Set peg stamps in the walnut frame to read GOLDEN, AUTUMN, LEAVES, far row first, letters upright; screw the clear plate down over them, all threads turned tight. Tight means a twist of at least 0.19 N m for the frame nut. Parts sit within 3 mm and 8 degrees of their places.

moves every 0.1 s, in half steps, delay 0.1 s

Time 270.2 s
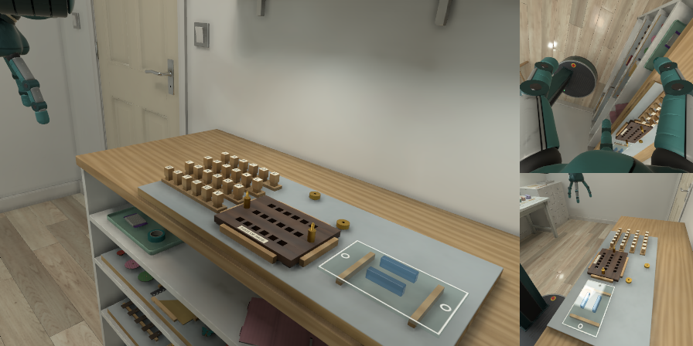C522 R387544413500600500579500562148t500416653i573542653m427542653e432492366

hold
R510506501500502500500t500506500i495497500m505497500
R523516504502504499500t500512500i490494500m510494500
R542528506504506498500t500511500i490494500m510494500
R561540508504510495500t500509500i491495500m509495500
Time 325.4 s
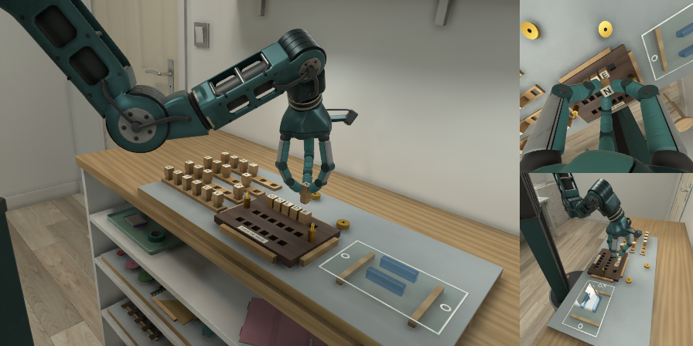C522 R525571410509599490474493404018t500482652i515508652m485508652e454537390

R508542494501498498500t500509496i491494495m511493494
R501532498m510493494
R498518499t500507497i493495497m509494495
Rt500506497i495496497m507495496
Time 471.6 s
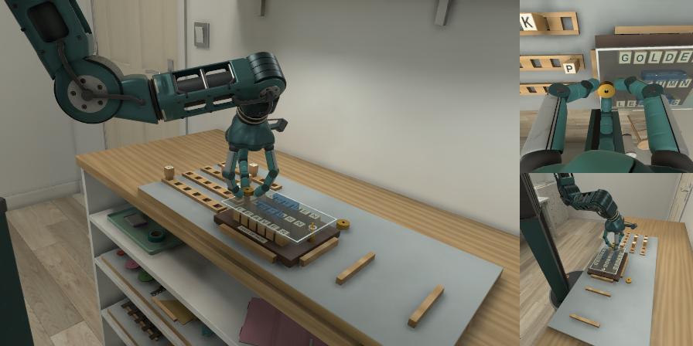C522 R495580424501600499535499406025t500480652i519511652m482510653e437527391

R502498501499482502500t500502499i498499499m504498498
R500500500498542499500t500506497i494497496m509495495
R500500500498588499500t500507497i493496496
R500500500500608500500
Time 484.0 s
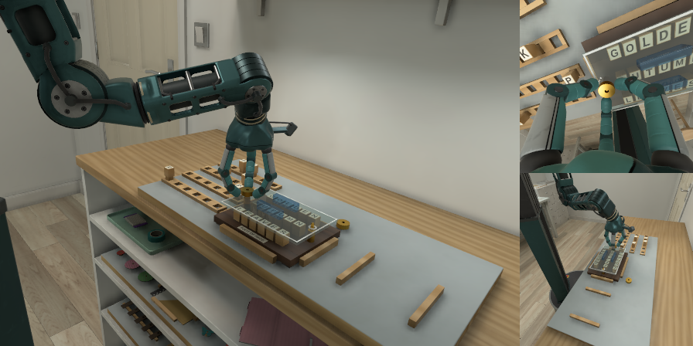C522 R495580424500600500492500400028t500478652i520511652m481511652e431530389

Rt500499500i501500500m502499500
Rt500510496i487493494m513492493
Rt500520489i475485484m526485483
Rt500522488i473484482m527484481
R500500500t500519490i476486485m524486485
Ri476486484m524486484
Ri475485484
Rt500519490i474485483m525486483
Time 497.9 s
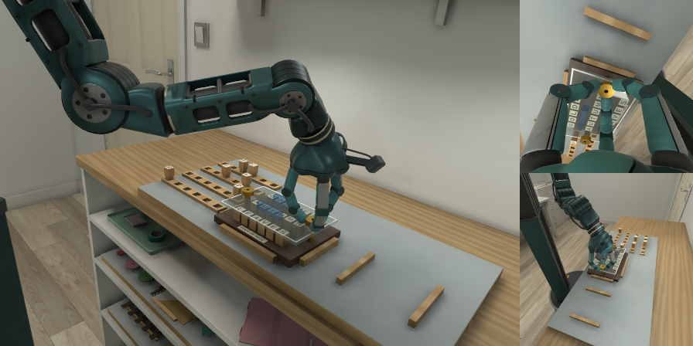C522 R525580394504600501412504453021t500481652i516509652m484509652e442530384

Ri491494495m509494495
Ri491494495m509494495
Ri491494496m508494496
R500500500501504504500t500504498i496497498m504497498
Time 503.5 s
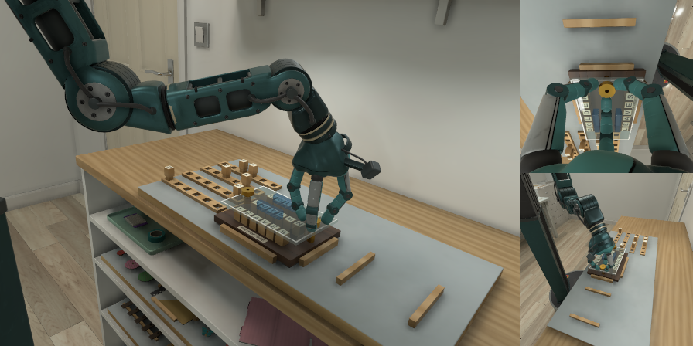C522 R526580394500600500403500475029t500477652i519511652m480511653e443529385

R496500499t500499500
hold
hold
hold
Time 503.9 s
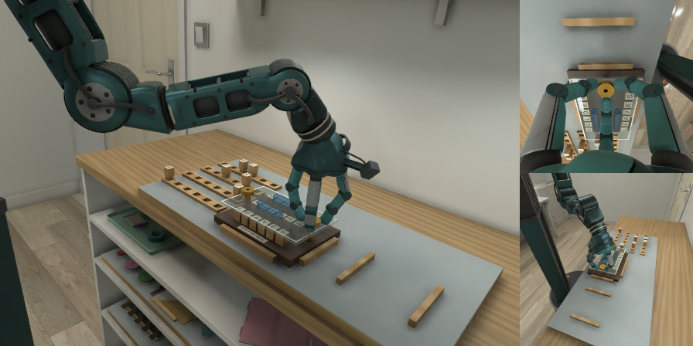C522 R525580394500600500403500475030t500476652i520512652m479512653e443529385

R500502500499454502500
R500502500499408502500
R501500498500390500500
R502498499502388499500
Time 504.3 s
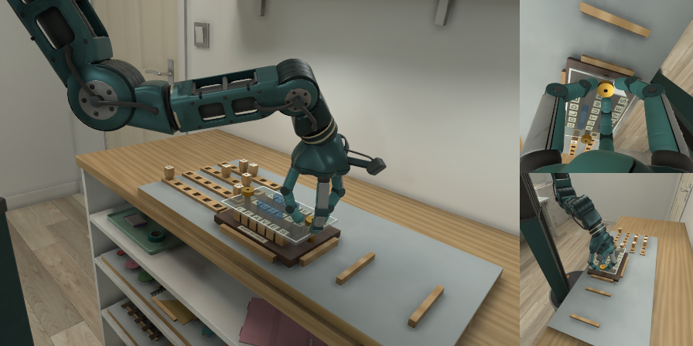C522 R525580394500600499422499437031t500476652i520512652m479512653e445528383

R502500501502388501500
R502500501502388501500
R502498501500388500500
R501498498500388500500t500503500i498499500m504498499
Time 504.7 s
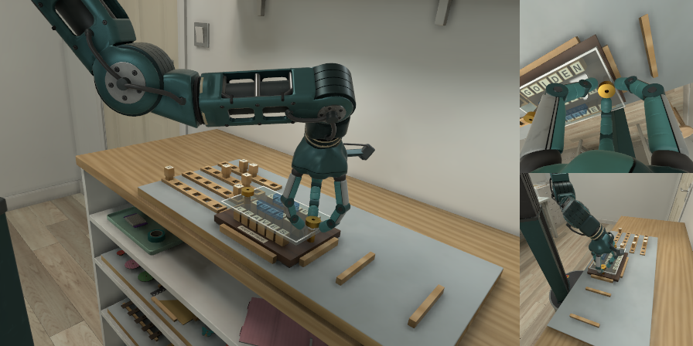C522 R525580394501600499493500400031t500476652i520512652m479512653e456521380

R500498500499388502500t500505500i496498500m505497499
R500498500499396502500m505497500
R499498502501434502500t500505500i496497500m504498500
R499498502501482502500t500502499i498499499m501499499
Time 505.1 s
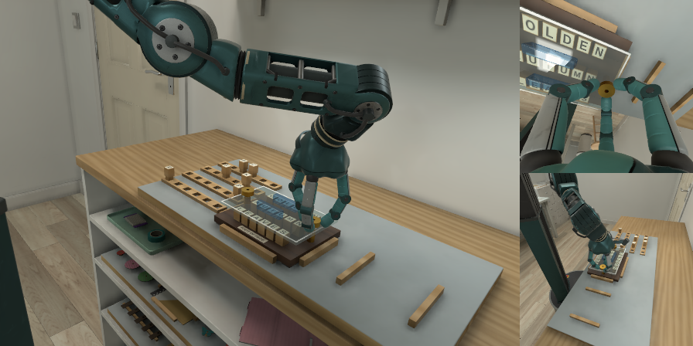C522 R525580394501600500564499423025t500479653i519511653m483510653e471508381

R500500500500542500500t500504498i493496497m506496497
R501500498498588499500t500507496i489494494m511494494
R498500499500608500500i490495495
R498500499501612498500t500508496i490494495m511494494
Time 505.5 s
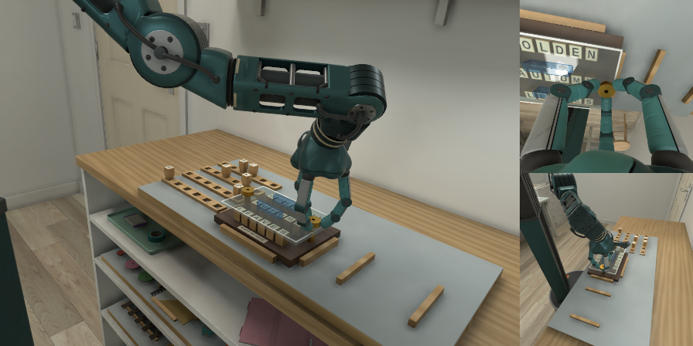C522 R525580394500600499531499405022t500480652i517510652m484509652e468511381

R498498499501614498500t500508497
R498498499501614498500
R500498500501614498500
R500498500501612498500t500507497i492496496m507496496
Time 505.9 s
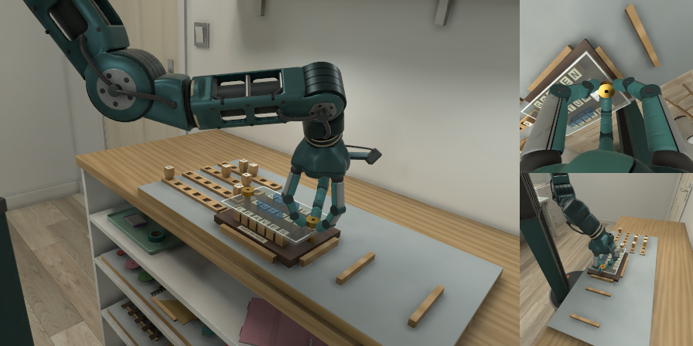C522 R525580394499600500452499413022t500480652i517510652m484509652e453524381

R498498499499612498500t500502499i497498499m503498499
R500498500499598498500t500499500i501500500m499500500
R500498500499522498500t500499500i501501500m499501500
R500500500498438499500t500499500i502501500m498501500
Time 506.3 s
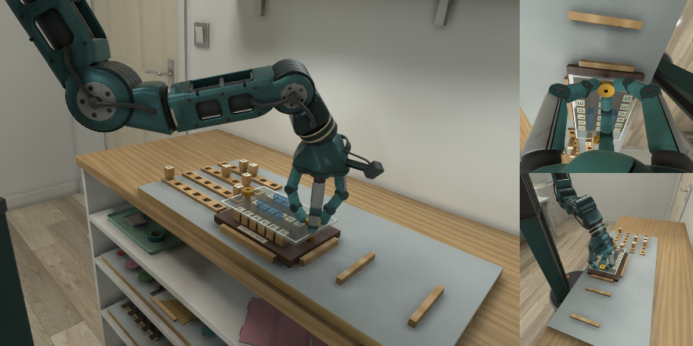C522 R525580394500600500406500465024t500479653i518510653m483510652e443529384

R501500498500396500500t500498500i502501500m498501500
R502500499500388500500
R502500501500388500500
R502500501502388501500m498501500
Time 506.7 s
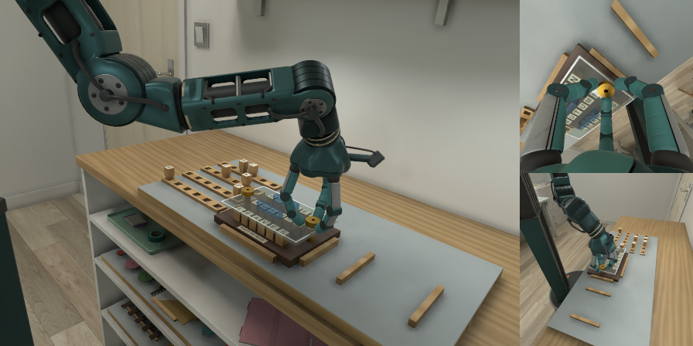C522 R525580394500600499454499411028t500477653i520512653m482511652e450526382

R500498500502388501500
R500498500500388500500t500503500i497498500m502499501
R502498501500388500500t500505500i495497500m504498501
R502498501499396502500t500505500m504498500
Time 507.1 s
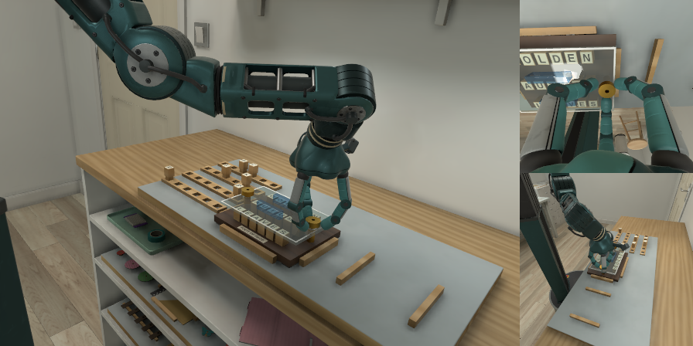C522 R525580394501600499534499406027t500478653i519511653m481511653e463516380

R499498502501434502500i499499500m505497500
R498498501501482502500t500503498i496498498m504497498
R500500500500542500500t500506497i492495496m509495495
R500500500498588499500t500506497i490494495m510494494
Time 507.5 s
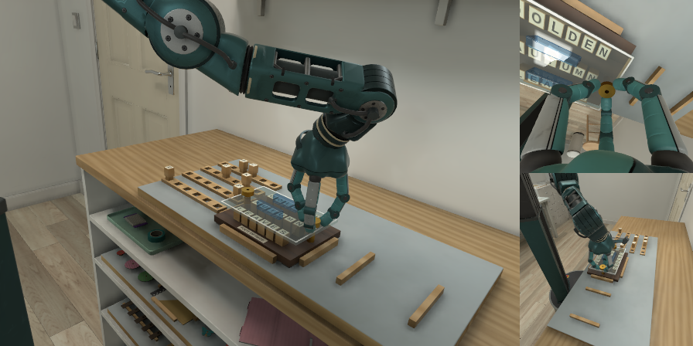C522 R525580394500600500564500423023t500480653i518510653m483510654e473505382

R498500499500610500500i491495496
R498500499501612498500t500507497i491495495m510494495
R498500499501612498500t500508497i489494495m511494495
R498498499501612498500t500509496i488493494m512493494
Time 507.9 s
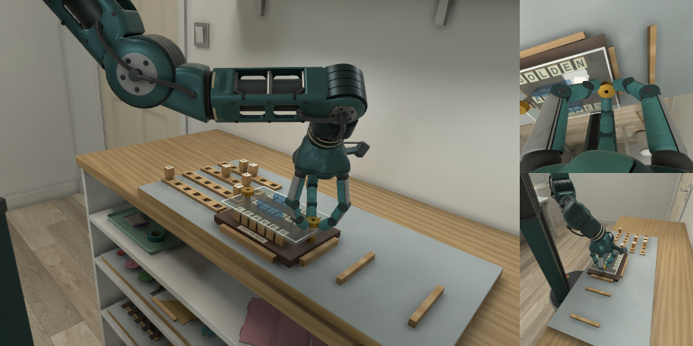C522 R525580394500600499491499400022t500481652i517510653m484510653e460518380

R498498499501612498500
R498498499498612499500t500506498i491495496m509495496
R498498499498612499500t500502499i497498499m503498499
R498498499499606498500t500499500i501500500m499500500
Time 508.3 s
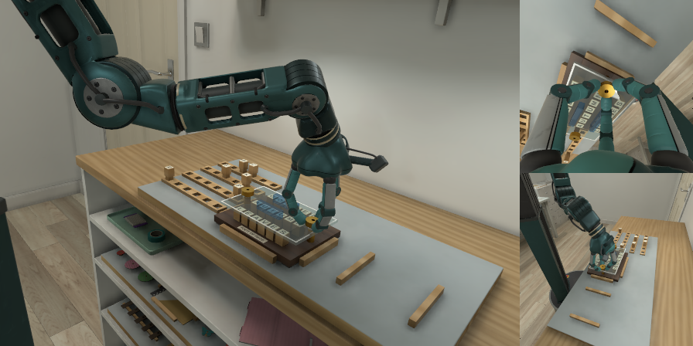C522 R525580394499600500421499439022t500481652i517510653m484509653e447527382

R498498499499568496500t500499500i501501500m499501500
R500498500499526498500t500499500i502501500m498501500
Rt500498499i502501499m498501499
Rt500498499m498501499
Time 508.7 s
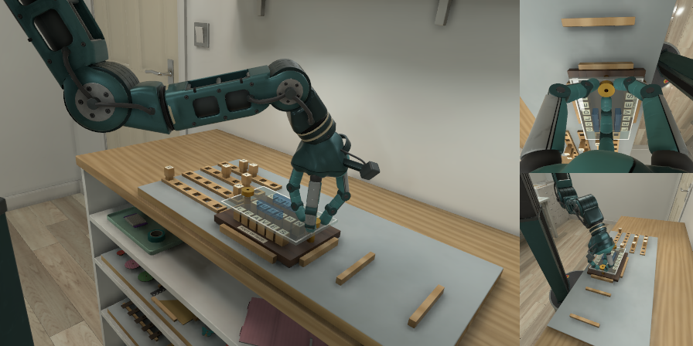C522 R525580394500600500403500476026t500478653i519511653m482510653e443529385

R500502500m498501500
R498502499500492500500t500499500
R498502499500454500500
R498502499499412502500
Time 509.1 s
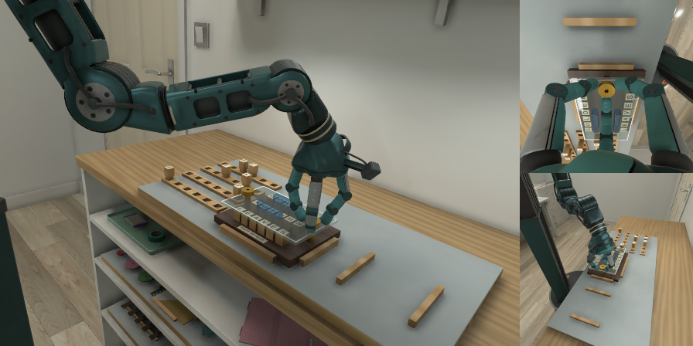C522 R525580394500600500405500469030t500477652i520512652m480512653e443529385

R501500498500392500500
R502498499500388500500
R502498499500388500500
R502498501502388501500
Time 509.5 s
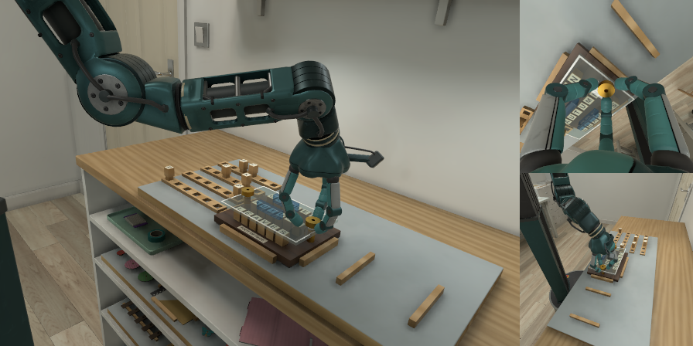C522 R525580394500600499454499411030t500477652i520512652m480512653e449526382

R502500501502388501500
R502500501500388500500t500502501i498499501m503498500
R502498501499388502500t500504501i496498501m505497500
R500498500499396502500t500504500i496498500
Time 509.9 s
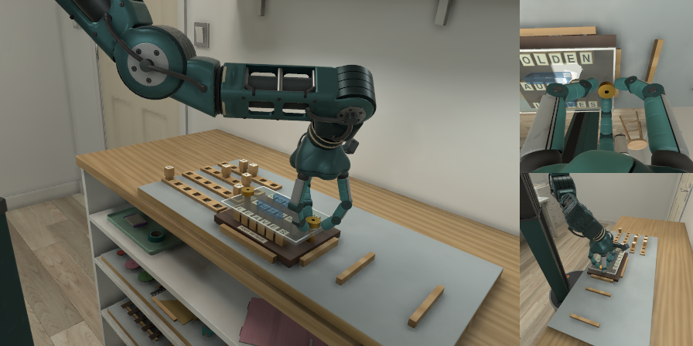C522 R525580394501600499534499406028t500477653i520511653m481511653e463515380

R499496502501434502500t500506500i494497500m505497500
R499498502502484501500t500502499i498499499m502499499
R500500500500542500500t500504498i493496497m507496497
R500500500498588499500t500507496i489494494m511493493
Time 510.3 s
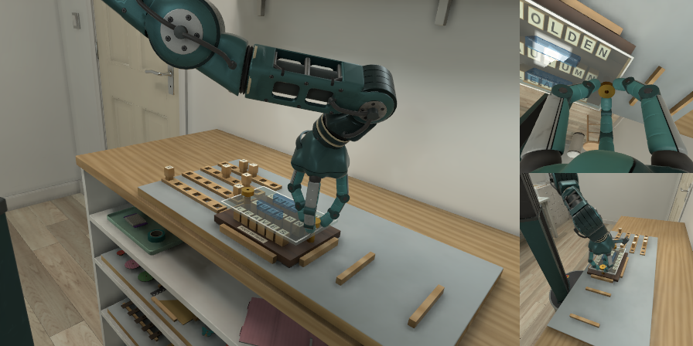C522 R525580394500600500563500423024t500480653i518510654m482510654e473505382

R498500499500608500500i491495495m511494494
R498500499501612498500t500508497i490495495m511494494
R498500499501612498500i489494494m512493494
R498498499501612498500t500509496i489494494
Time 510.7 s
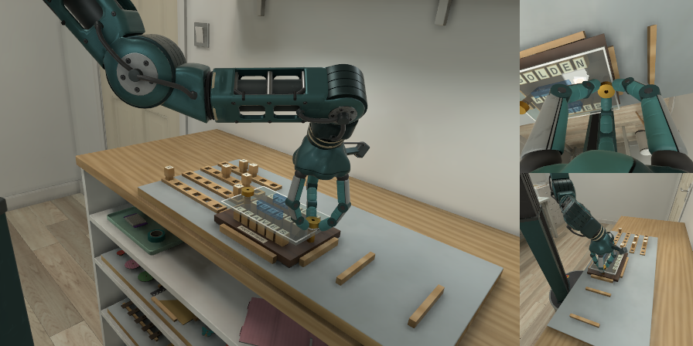C522 R525580394500600499491499400021t500481652i516510652m484509652e460518380

R498498499501612498500
R498498499501612498500t500507497i491495496m509495496
R498498501498612499500t500502499i497498499m503498499
R499498502498598499500t500499500i501500500m499500500
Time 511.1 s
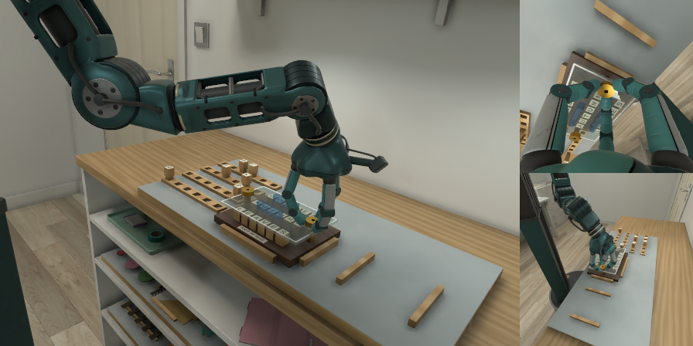C522 R525580394499600501421500439021t500480652i516510652m484509653e447527382

R500498500499522498500t500499500i501501500m499501500
R498500499499438498500t500498500i501501500m498501500
R499502498498396499500t500498500i501501500m498501500
R502500499500388500500t500498500i502501500m497502500
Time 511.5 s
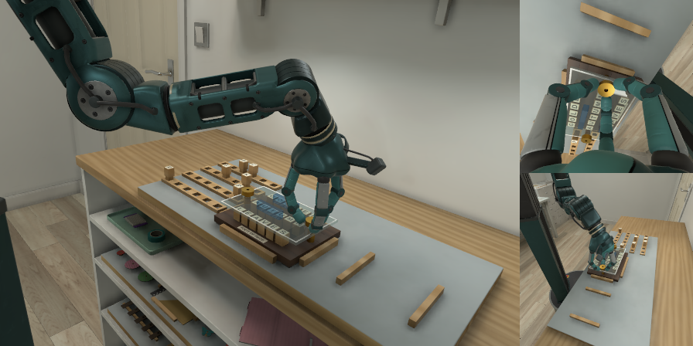C522 R525580394500600500422500437026t500478653i519511653m482510653e445528383

R504500499500388500500i502501499
R502500501500388500500
R500498500500388500500
R501498498501388502500t500504499i497499500m503498499
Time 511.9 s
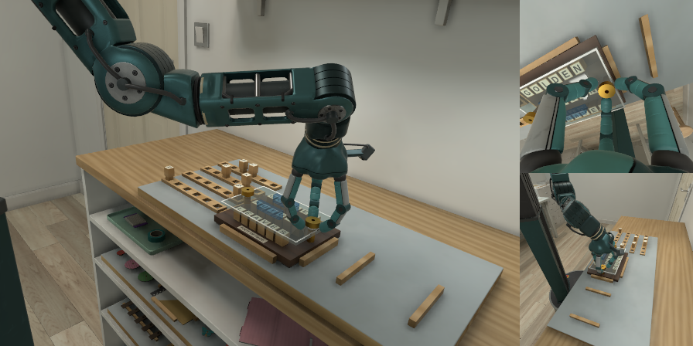C522 R525580394501600499493499400031t500476653i521512652m480512653e456521380

R502498501501388502500t500506500m505497500
R502498501500396500500i496498501
R499498502500434500500t500505500i496498500m504498500
R498498501499482502500t500502499i499500500m502499499
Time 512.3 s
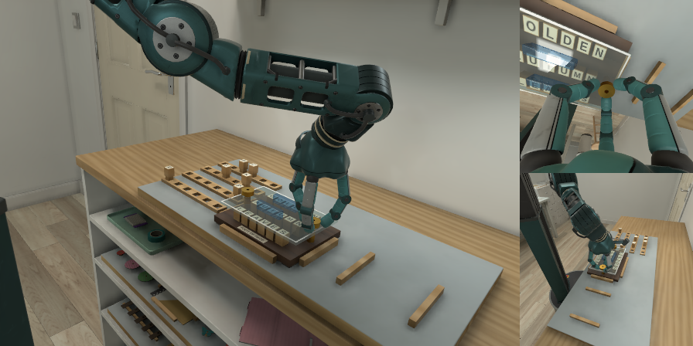C522 R525580394501600500564500423025t500480653i518511653m482510653e471508381

R500500500500542500500t500505497i495497497m507496496
R501500498500588500500t500507496i491495495m511493494
R501500498500608500500t500510496i488494494m514492493
R500500500500612500500
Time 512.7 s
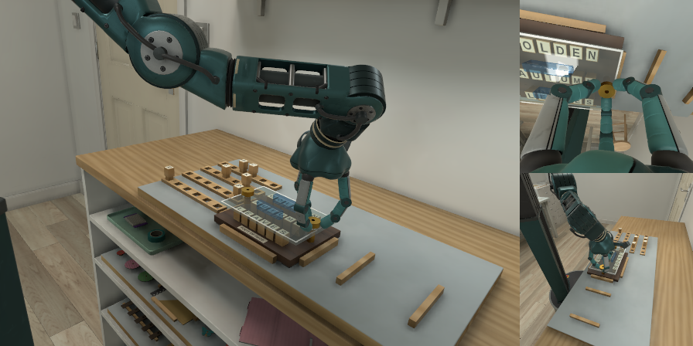C522 R525580394500600500531500405022t500481652i517510652m483510653e467512380

R498500499501614498500
R498498499499612498500m512493494
R498498499499612498500
R498500499501612498500t500507497i492495496m509495496
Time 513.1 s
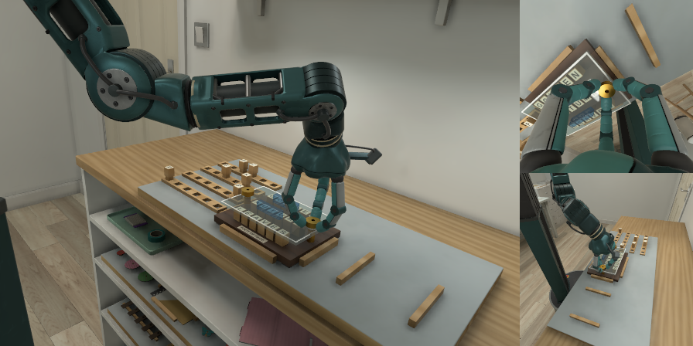C522 R525580394499600500452499413022t500481653i517510652m484509653e453524381

R498500499501612498500t500502499i497498499m503498499
R498498499499604498500t500499500i501500500m499500500
R498498499499566498500t500499500i501501500m499501500
R500500500498526499500t500499500i502501500m498501500
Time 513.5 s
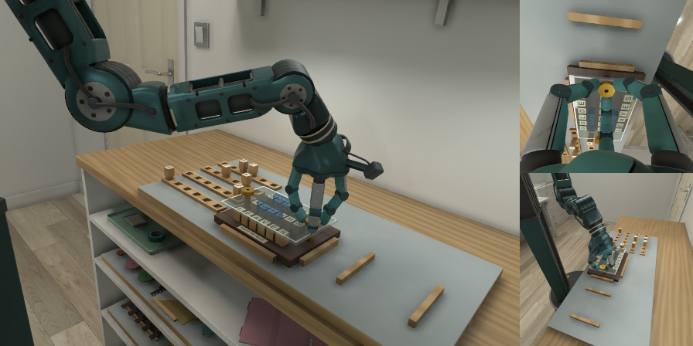C522 R525580394500600501405500470024t500479653i518511653m483510653e443529384

Rt500498500i502501500m498501500
Rt500497500i503502500m497502500
Ri501501500
R498500499500492500500
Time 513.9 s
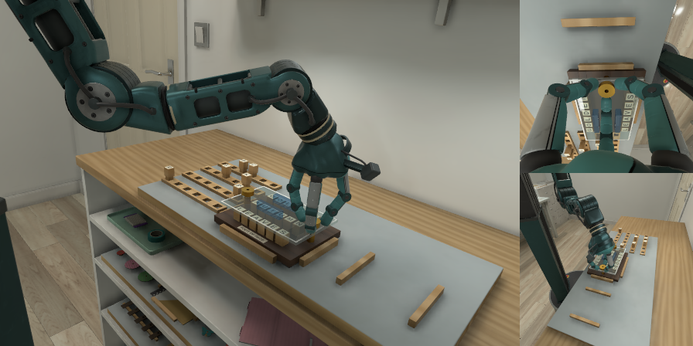C522 R525580394500600500403500475030t500477653i521512653m480511653e443529385

R498500499500454500500
R498500499498412499500
R501500498500392500500
R502500499500388500500
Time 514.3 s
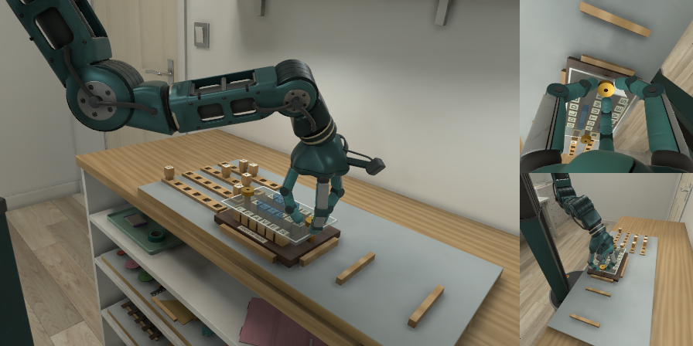C522 R525580394500600499422499437031t500476653i521512653m479512653e444528383

R504500499502388501500
R502498501502388501500
R502498501500388500500
R501498498500388500500t500505500i497498500m503498500
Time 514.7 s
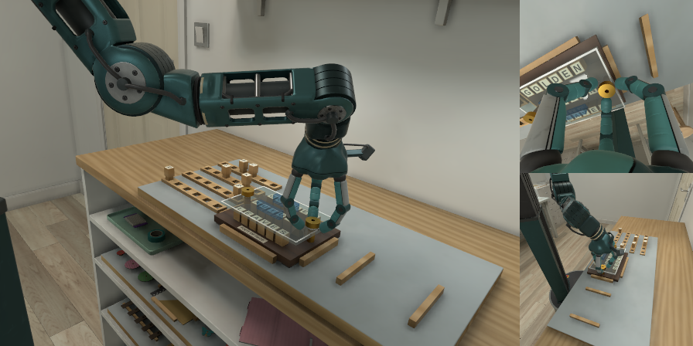C522 R525580394500600499493499400031t500476653i521512653m479512653e456521380

R502498501499388502500t500507500i495497500m505497500
R502498501499396502500
R499498502501434502500t500501499i499500500m505497500
R498498501502484501500t500505498i497498499m504498498
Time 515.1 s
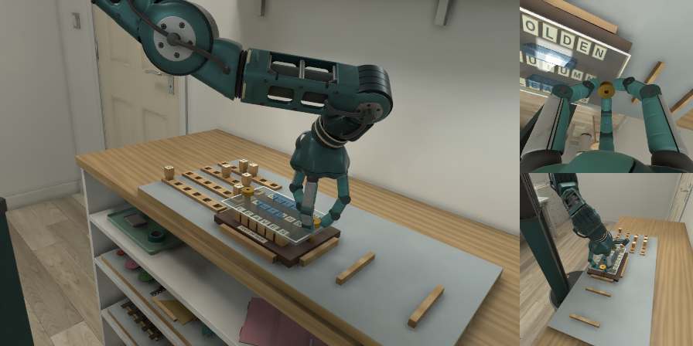C522 R525580394500600500564500423024t500480654i518510653m482510653e471507381

R500500500500542500500t500508496i493496496m509495495
R501500498498588499500t500509496i489494494m511494493
R501500498500608500500t500507497i492495496m509495495
R498500499501612498500t500508497i491495496m509495495
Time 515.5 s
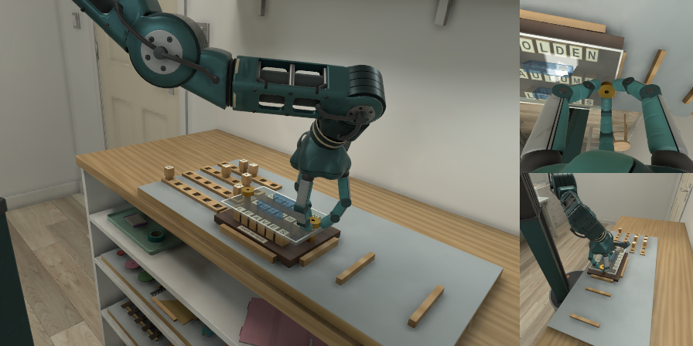C522 R525580394500600499531499405021t500482653i517510652m483510652e467511381

R498498499501614498500t500509496i490494495m510494495
R498498499501614498500t500510496i489494495m512493494
R498500499500612500500
R498498499500612500500t500507497i492495496m509495496
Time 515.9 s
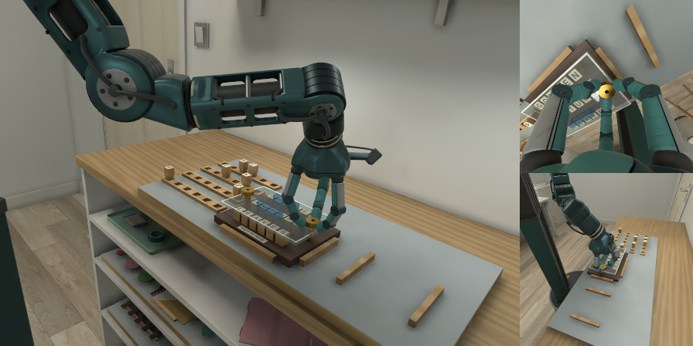C522 R525580394499600500452500413021t500482653i517510652m484509652e453524381

R496498499499612498500t500502499i497498499m503498499
R498498499499598498500t500499500i501500500m499500500
R498498499499522498500t500499500i501501500m499501500
R498500499498440499500t500499500i502501500m498501500
